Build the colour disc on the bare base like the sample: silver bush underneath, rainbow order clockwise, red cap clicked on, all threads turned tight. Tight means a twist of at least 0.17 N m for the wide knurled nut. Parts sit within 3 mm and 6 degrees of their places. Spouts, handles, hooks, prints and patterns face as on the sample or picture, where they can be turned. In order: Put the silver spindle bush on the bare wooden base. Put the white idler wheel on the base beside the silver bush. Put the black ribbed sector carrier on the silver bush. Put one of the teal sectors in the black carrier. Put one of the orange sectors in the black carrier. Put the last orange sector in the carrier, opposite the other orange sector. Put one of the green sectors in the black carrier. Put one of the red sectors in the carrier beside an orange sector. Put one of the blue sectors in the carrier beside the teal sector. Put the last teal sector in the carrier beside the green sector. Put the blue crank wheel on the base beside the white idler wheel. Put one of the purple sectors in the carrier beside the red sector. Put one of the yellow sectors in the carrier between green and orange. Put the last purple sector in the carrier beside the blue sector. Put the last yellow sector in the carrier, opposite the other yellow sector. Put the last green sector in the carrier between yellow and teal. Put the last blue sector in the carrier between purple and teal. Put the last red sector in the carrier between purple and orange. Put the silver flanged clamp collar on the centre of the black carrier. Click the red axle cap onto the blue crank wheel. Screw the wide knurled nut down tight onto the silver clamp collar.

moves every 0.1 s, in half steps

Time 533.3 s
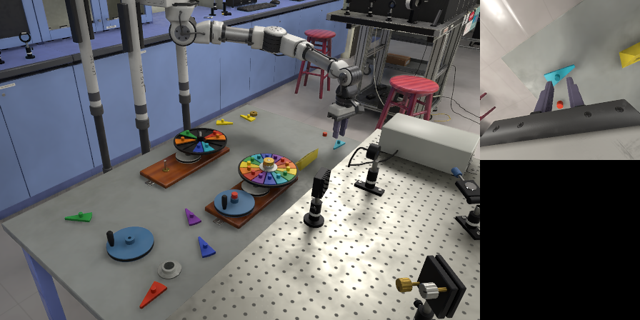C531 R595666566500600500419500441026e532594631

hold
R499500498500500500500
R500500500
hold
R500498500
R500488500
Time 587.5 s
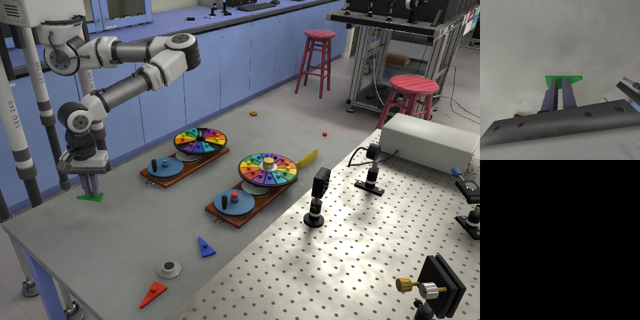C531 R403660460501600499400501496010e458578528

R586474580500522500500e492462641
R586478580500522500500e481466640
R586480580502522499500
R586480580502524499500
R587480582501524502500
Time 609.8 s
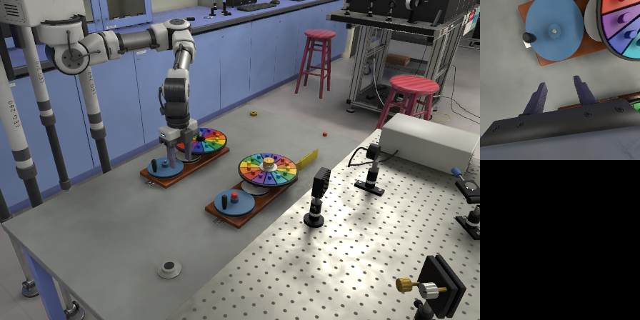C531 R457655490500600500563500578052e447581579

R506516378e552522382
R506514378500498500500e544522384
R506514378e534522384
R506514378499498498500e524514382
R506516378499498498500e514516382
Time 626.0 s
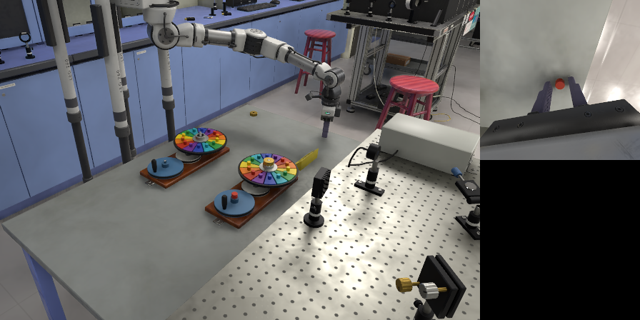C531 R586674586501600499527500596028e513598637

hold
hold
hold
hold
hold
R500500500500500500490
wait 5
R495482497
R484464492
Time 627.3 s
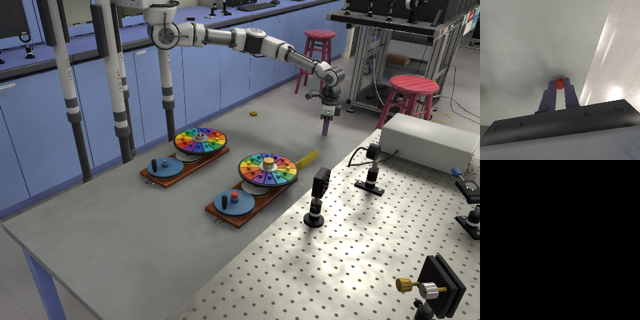C531 R585672585501600499527500596016e512598637

R457452478
R426452461
R405462450e490472536
R397476446e493474526
R393484445
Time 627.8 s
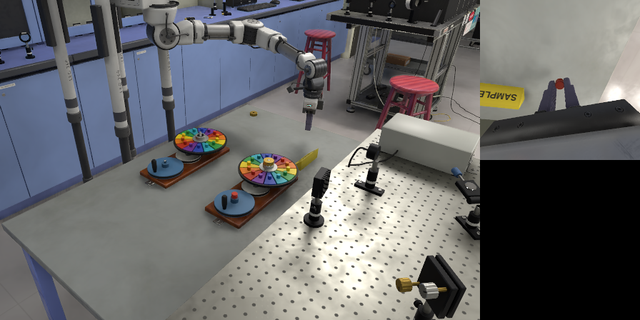C531 R567663575502600500527500596016e510591646

R393486445
R391486443
R391486443e502490496
R391486443e506488488
R391486443e508492481
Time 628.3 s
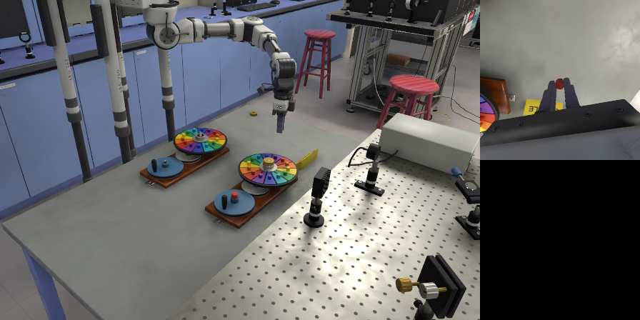C531 R535659559501600500527500596016e510589646

R393486445500500503500e512496470
R394486443e513494462
R393488445e515498455
R394484443e516492446
R394488446
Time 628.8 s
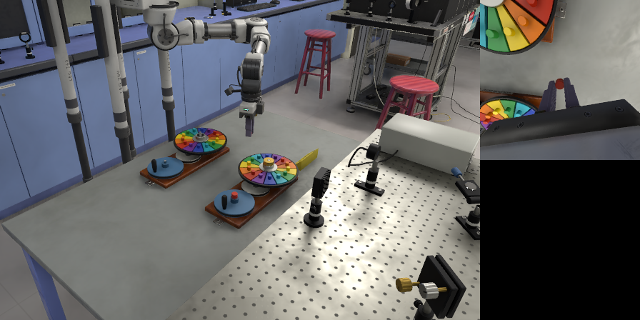C531 R509656545500600500527500596016e514587636

R395484445
R393486445
R394486443
R394486443e507494405
R395486445e500490396
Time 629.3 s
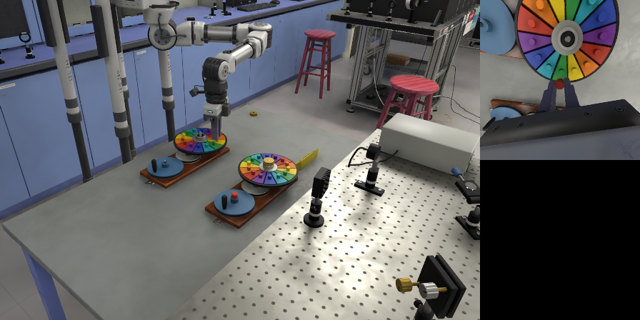C531 R478651529500600500527500596016e517587613

R394486446
R394488446
R394490443
R395496445e469502387
R405516450e464504396
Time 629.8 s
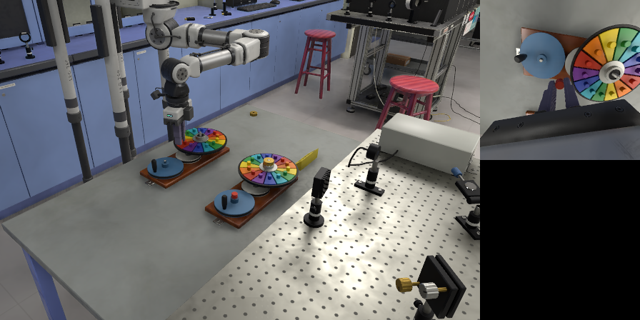C531 R450649514500600500527500596016e513587584

R418538458
R448546472
R476540489
R496524498
hold
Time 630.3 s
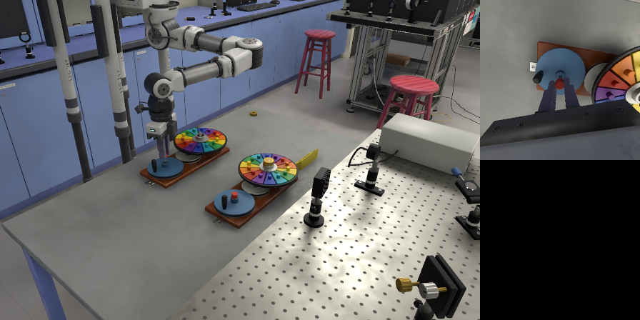C531 R441658509500600500527500596016e507592571

R500500500
hold
R500500500
hold
R500504500
R500512500
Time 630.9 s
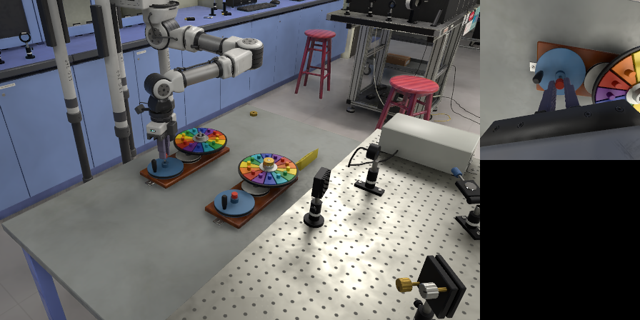C531 R441659509500600500527501596016e507592571

R500516500
R500518500
R500520500
R500520500
R500524500
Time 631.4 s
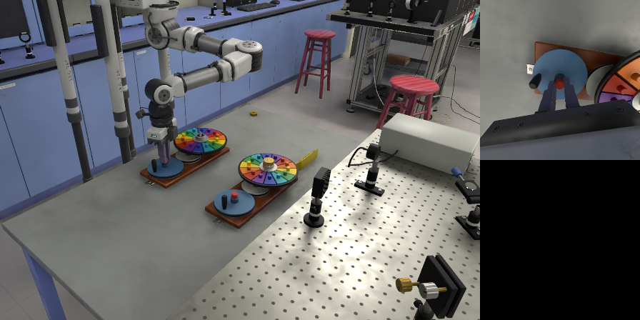C531 R441663509500600500527500596016e507595571

R500522500
R500524500
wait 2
R500530500
R500534500
R500536500
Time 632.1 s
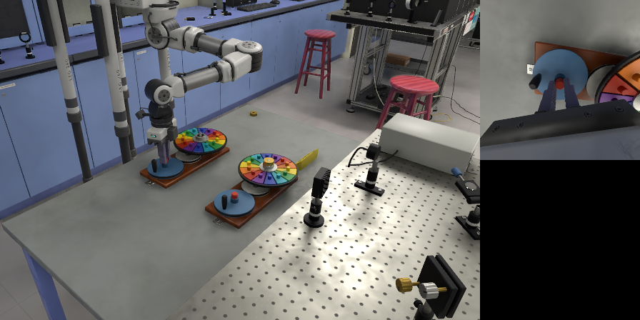C531 R441663509500600499527501596016e507595571

hold
hold
R500524500
R500516500
R500506500
R500498500
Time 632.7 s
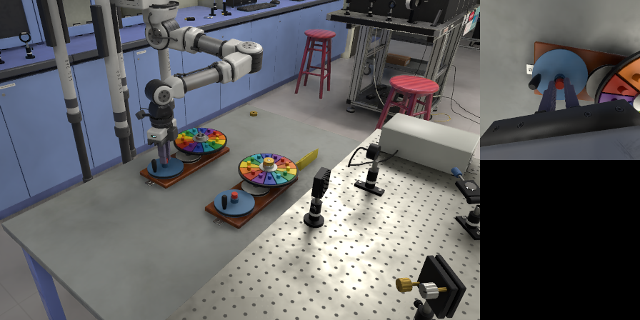C531 R441663509500600499527500596016e507595571

R500496500
hold
hold
R500500500
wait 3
R500500500500500500510
R500500500500500500509
hold
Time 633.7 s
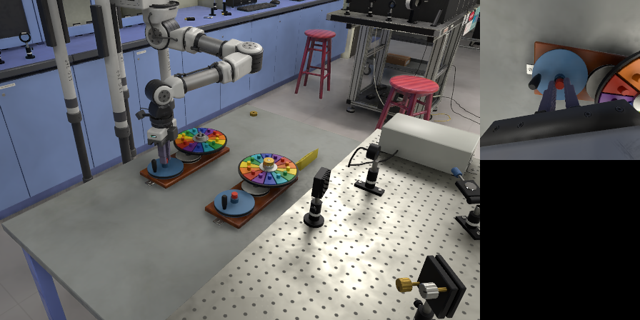C531 R441663509500600499527501596016e507596571

hold
hold
hold
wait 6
R501478502500500500524
R508452507500498500500
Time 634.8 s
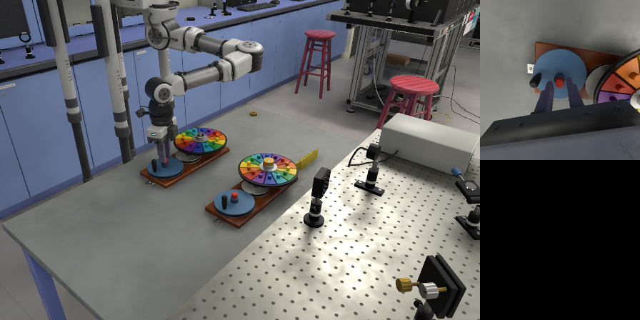C531 R441660509500600499527501596025e507595571

R527432525500492500500
R549426546500486500500
R570442567500478500500e537464596
R583470580502474499500e538474620
R588494589502472499500
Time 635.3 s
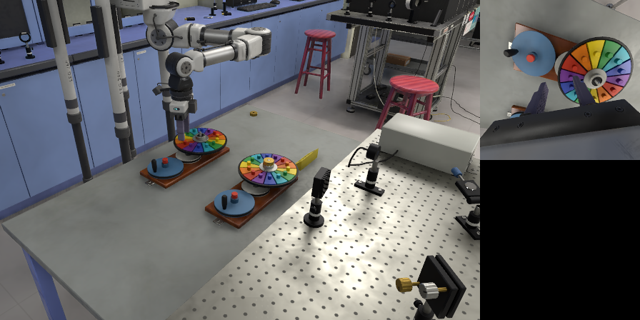C531 R457646525500600499510501600049e515587591

R586508590500472500500
R584518594501472502500
R583520595501472502500e494504650
R578522596502472499500e481500644
R575522599502472499500e469498644
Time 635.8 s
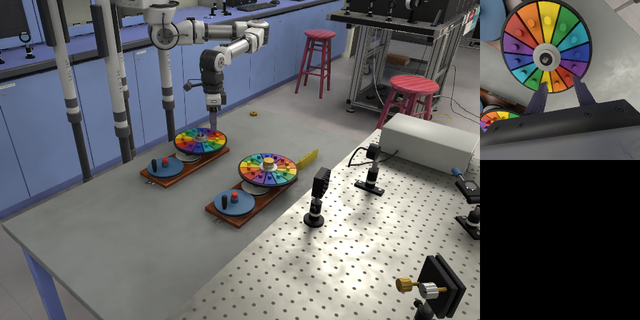C531 R479651551500600499484501599049e515588631

R572522601502472499500
R569520604500472500500
R566520606500472500500
R561520610502472499500
R557520611502472499500e416492607
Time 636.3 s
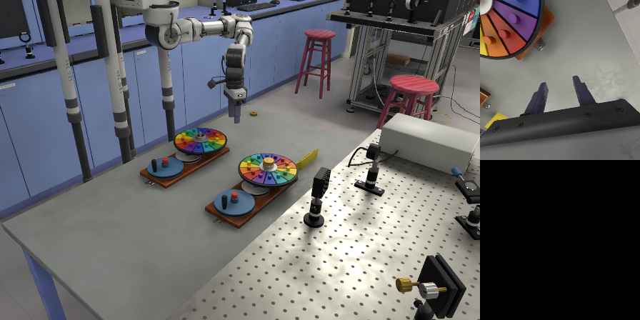C531 R497657579500600500459501591049e498590667

R552520612500472500500e409490597
R549520614500470500500e404492588
R548522615502470499500
R544524618502472499500
R542522617500474500500
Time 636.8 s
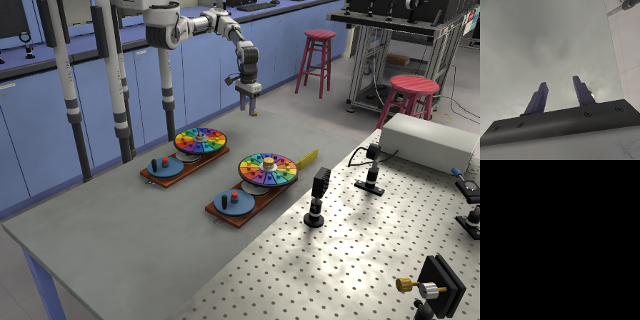C531 R509663610501600499436501577049e472588690

R536524614500474500500
R533528606502476499500e432498530
R526528579502482499500
R516524549500488500500
R507514522500494500500
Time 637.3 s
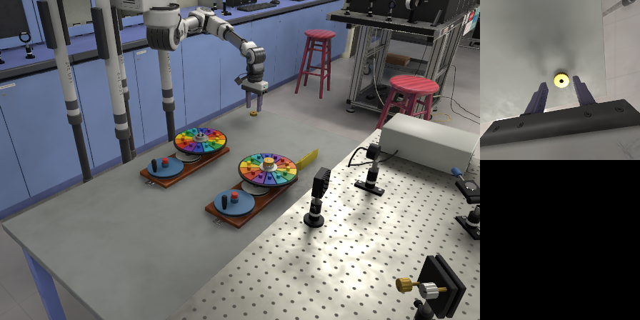C531 R516669632501600499424501565049e456589697

hold
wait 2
R500500500
R500498500
R500488500
R500482500
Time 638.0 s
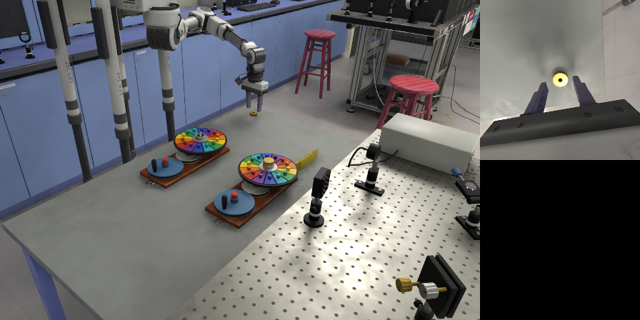C531 R516669632501600500424501565049e456589697

R500502500
R499528498
R499534498
R500526500
R500516500
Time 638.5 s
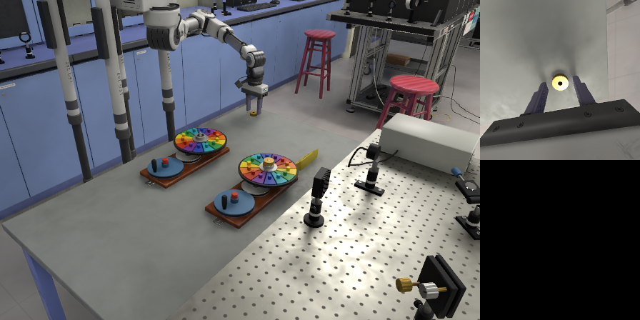C531 R516673632501600500424501565049e456592697

R500510500
R500508500
R500508500
hold
R500502500
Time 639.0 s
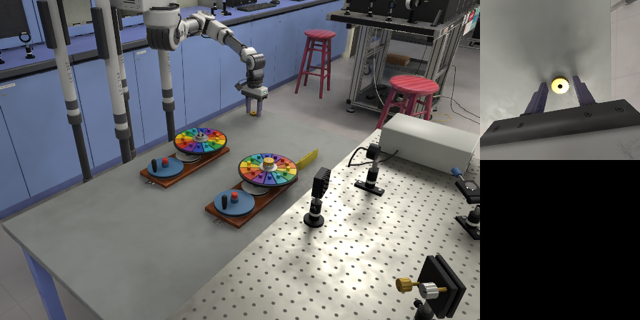C531 R516675632501600500424501565049e456593697

R500500500500500500479
hold
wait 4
R500500500500500500493
hold
hold
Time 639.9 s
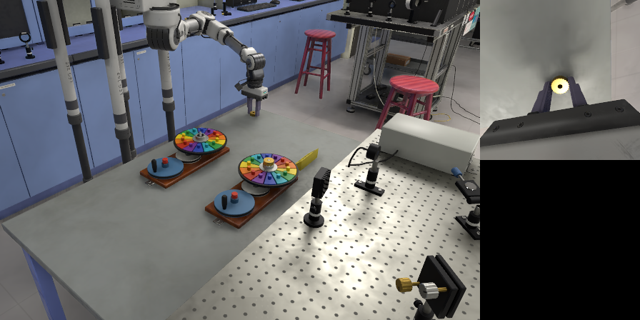C531 R516675632501600500424501565032e456593697

R498482497500498500500
R497464487500490500500
R490456455500464500500
R481460418501438502500e554500478
R474466393501420502500e575510466
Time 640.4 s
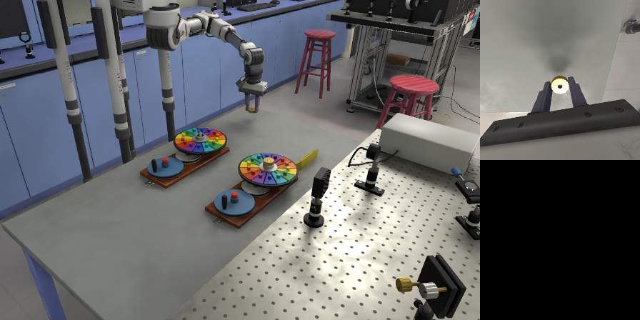C531 R513666620500600500407500538032e461592695

R471472385500412500500e582518458
R467474384500408500500e586528450
R464474386500406500500e590528437
R459474390500406500500e588524431
R451474393499408498500e585522420
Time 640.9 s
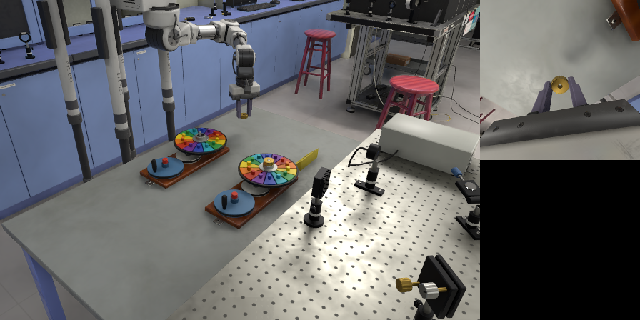C531 R503659589501600501410501456032e485598680

R445474395497408500500e580522414
R440474397498406501500e578522405
R434474404498406501500e572516395
R429474406500408500500
R424474410500408500500
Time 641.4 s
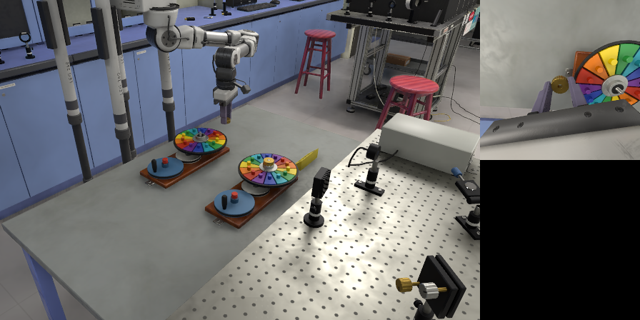C531 R488653565501600501465501406032e506602653

R421474409498406501500e551500368
R419476414498408501500e544464366
R424480423500416500500e532462370
R441496445500438500500e517486405
R466512466498460501500
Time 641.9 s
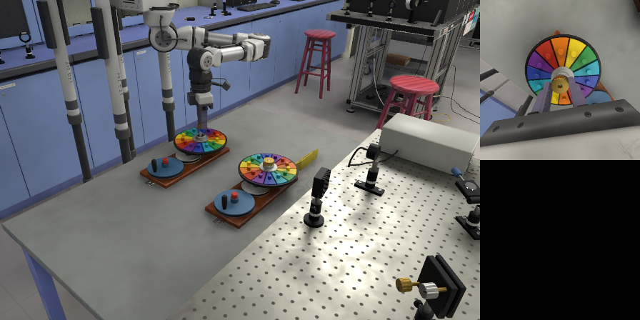C531 R468648544500600501538501408032e516598620

R485512484498480501500
hold
R500500500
hold
R500500500500498500500
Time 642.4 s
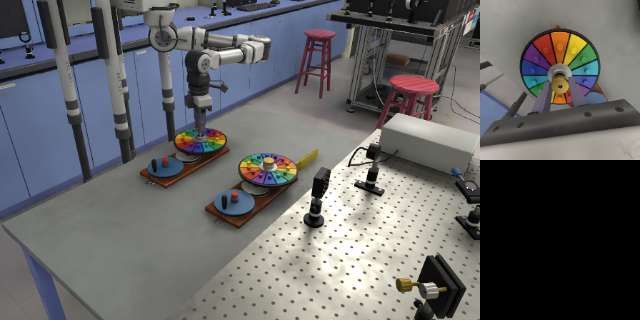C531 R466650542500600500546501411032e516599617

R500504500500484500500
R500508500500470500500
R501512502500474500500
R501516502499484498500
R500516500
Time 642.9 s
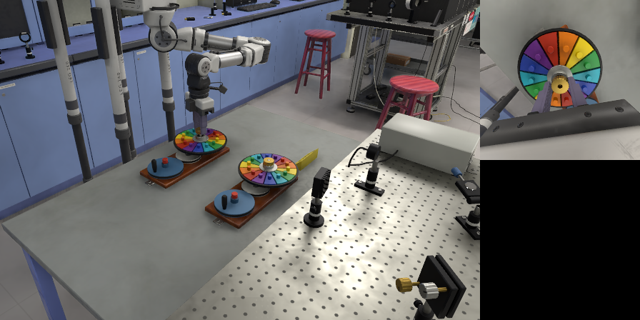C531 R466653542500600500561500421032e516602618

R500512500500498500500
R500506500
hold
hold
R500502500500546500500e502488499
R500502500500592500500
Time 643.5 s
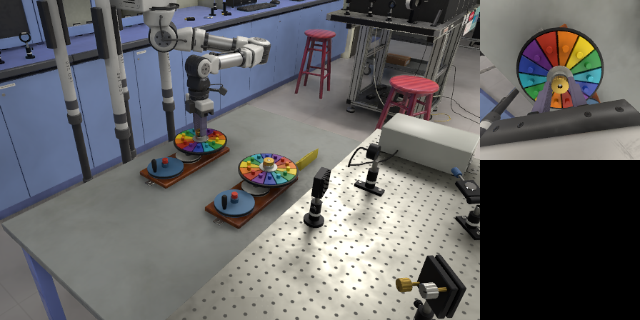C531 R466654542500600500552500414032e516601618

R500502500500614500500
R500502500500616500500e502482499
R500502500500616500500
R500502500500614500500
R500502500500614500500e502482499
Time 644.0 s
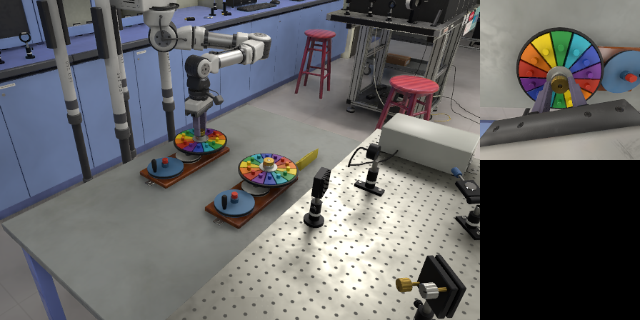C531 R466654542500600500453500412032e516597618

R500504500500614500500
R500504500500614500500
R501504502500614500500
R501504502500614500500e501482502
R501504502500614500500
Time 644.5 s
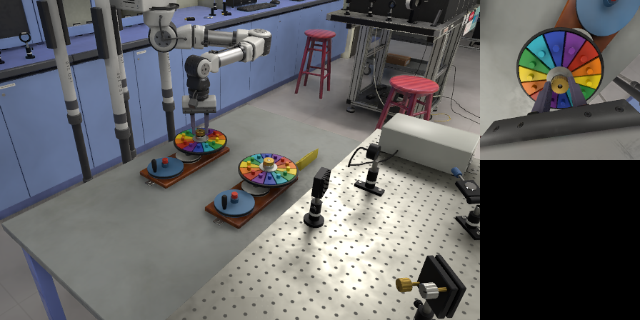C531 R466654542500600500400500497032e517593618

R501504502502614499500
R501504502502614499500
R501504502500614500500e499488498
R501504502500614500500
R501504502502614499500
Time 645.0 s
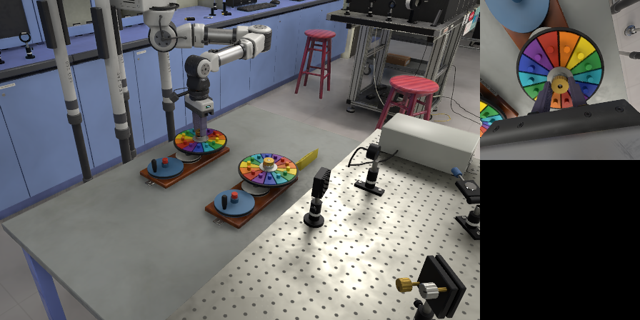C531 R466654542500600500447500585032e517590617

R503504500500614500500e500486497
R503504500500614500500
R503504500500614500500
R503504500500614500500
R503504500500614500500e500488500
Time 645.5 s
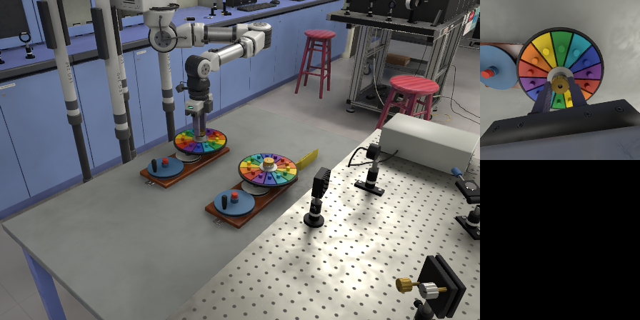C531 R466654542500600500547500588032e517588617

R503504500500614500500
R503504500500614500500
R502504499500614500500e500492497
R502504499500614500500
R502504499500614500500e500490497
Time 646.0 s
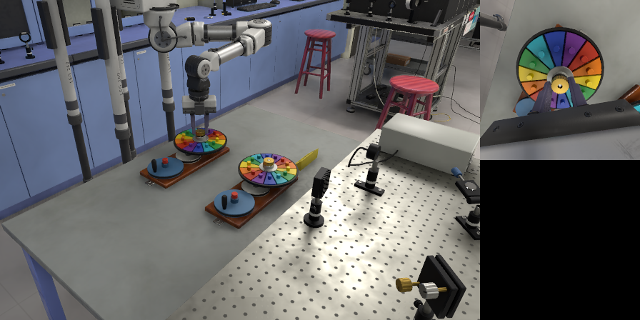C531 R466654542500600500600500504032e517585617

R502504499500606500500
R500504500500566500500
R500504500500524500500
hold
hold
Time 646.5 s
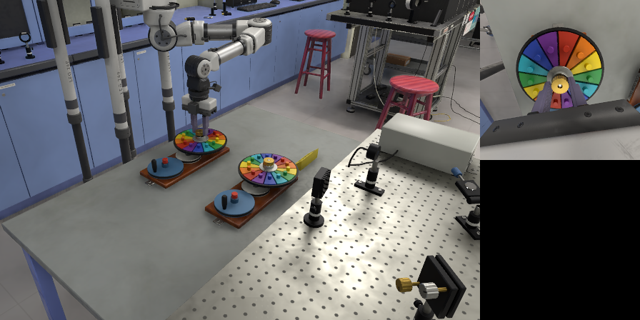C531 R466654542500600500589500455032e517584616

R500500500500500500500
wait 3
R500500500500500500510
R500500500500500500507
hold
hold
R500500500500496500500
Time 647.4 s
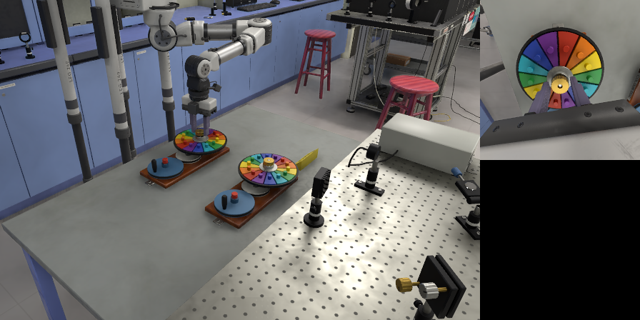C531 R466654542500600500589500455039e517584616

R500502500500462500500
R500504500500418500500
R500502500500394500500e501508504
R500500500500388500500
R500500500500386500500
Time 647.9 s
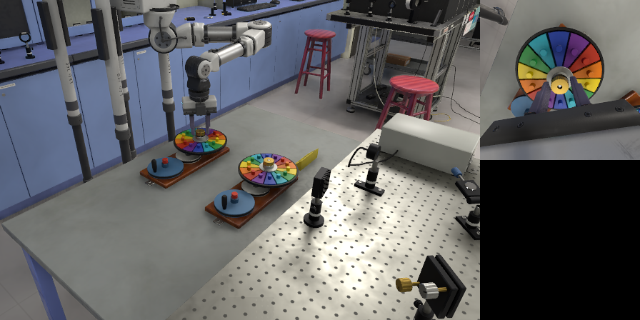C531 R466654542500600500594500533039e517586617

R500500500500386500500
R500500500500386500500e502504499
R500500500500386500500
R500500500502386499500
R500502500502386499500
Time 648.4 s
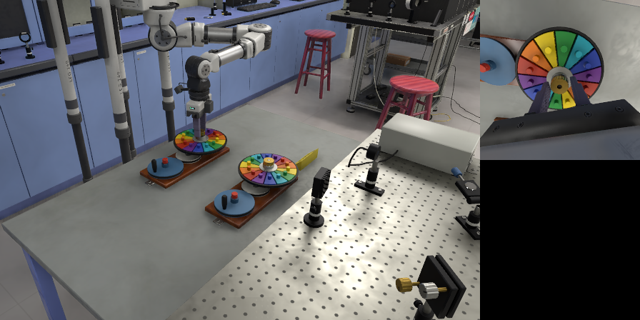C531 R466654542500600500519500598039e517589617

R500500497499388498500e501508502
R500500500499388498500
R500498500500386500500
R500500500500386500500e499512498
R500500500500386500500
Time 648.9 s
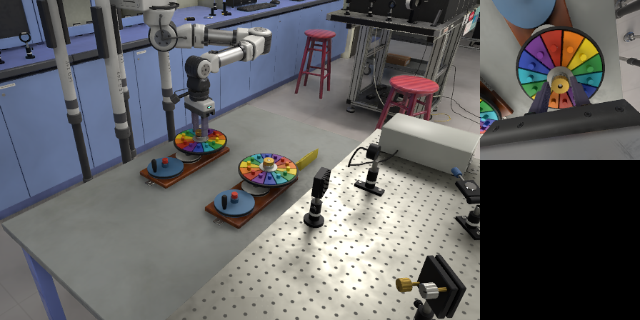C531 R466654542501600500425500566039e517593617

R500500500500386500500
R500500500500386500500e499512498
R500500500500386500500
R500498500500388500500
R500500500500388500500e498516501
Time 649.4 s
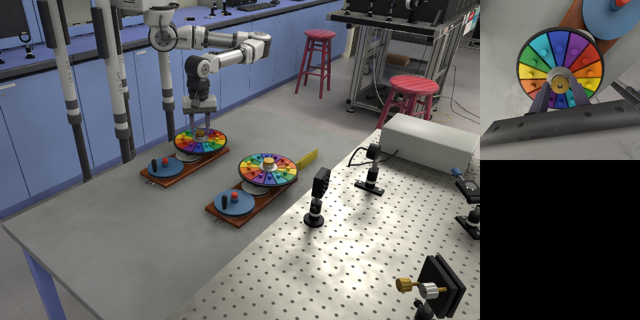C531 R466654542500600500405500468039e516597618

R500500500500386500500
R500500500500386500500e497516500
R500500500500386500500
R500500500500386500500e498516501
R500500500500386500500
